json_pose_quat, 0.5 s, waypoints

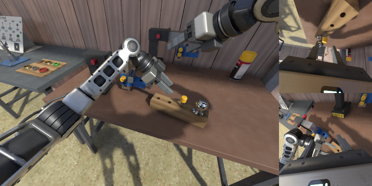R 481 -182 293, 70 36 -62, 29 -93 -21, 72. L 465 -164 146, -18 -71 -68, 95 -30 6, 40. Base. Camera 124 -9 418, 76 -8 -65, -11 -99 0
{"right": {"position": [0.481, -0.182, 0.293], "rotation": [0.159, -0.895, -0.089, -0.406], "gripper": 0.072}, "left": {"position": [0.465, -0.164, 0.146], "rotation": [0.259, 0.746, 0.530, -0.308], "gripper": 0.040}, "base": [0.000, 0.000, 0.000]}

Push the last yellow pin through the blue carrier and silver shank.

{"right": {"position": [0.455, -0.192, 0.318], "rotation": [0.139, -0.852, -0.252, -0.439]}, "left": {"position": [0.459, -0.179, 0.145], "rotation": [0.241, 0.731, 0.554, -0.316]}}
